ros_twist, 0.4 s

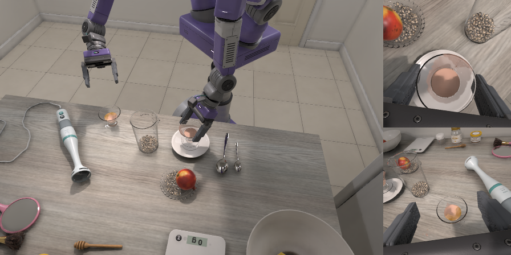R 610 -27 179, 33 83 -46, 93 -37 0, 94. L 435 304 95, 52 -7 -85, -12 -99 1, 85. Camera 788 764 799, -40 -51 -77, -80 59 2

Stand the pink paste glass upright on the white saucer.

right_twist: {linear: {x: 0.000, y: 0.000, z: 0.000}, angular: {x: 0.00, y: 0.00, z: 0.00}}
right_gripper: {position: 0.094}
left_twist: {linear: {x: 0.001, y: 0.003, z: -0.004}, angular: {x: 0.00, y: 0.00, z: 0.00}}
left_gripper: {position: 0.075}
